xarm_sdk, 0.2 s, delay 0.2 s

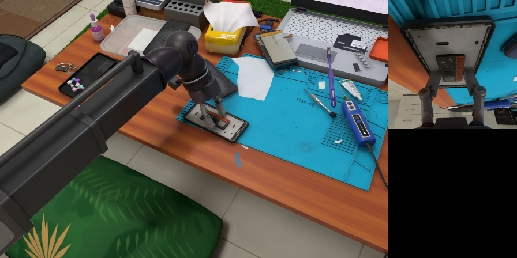R 829 -168 21, -3 -42 -91, 100 -7 0, 38. Camera 292 -500 717, 52 39 -76, 52 -85 -8
arm.set_servo_cartesian([829.0, -168.5, 20.8, -179.7, 24.7, 85.9])
arm.set_gripper_position(459)

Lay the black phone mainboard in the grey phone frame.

arm.set_servo_cartesian([829.0, -168.4, 36.1, -179.7, 24.7, 85.9])
arm.set_gripper_position(446)
